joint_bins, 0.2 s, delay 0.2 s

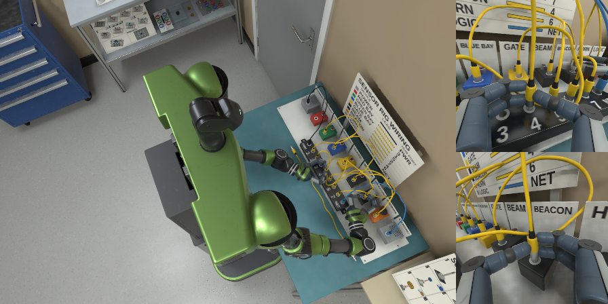R joints 22 11 52 83 -96 -25, 581 -177 921, 80 60 -8, 60 -80 -1, 7, tips 0 -10 125, 12 14 131, -12 14 130. L joints -21 -14 78 113 -42 -32, 489 -7 913, 94 -33 -9, -34 -94 -3, 7, tips 0 9 124, 12 -15 130, -12 -14 131. Torso joints 749. Base. Camera 8 -379 2434, 6 40 -92, 92 -38 -11

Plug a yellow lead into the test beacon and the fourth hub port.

128 130 124 128 129 126 0 128 128 128 128 128 128 128 128 128 128 129 125 130 127 125 0 128 128 128 128 128 128 128 128 128 128 128 128 128
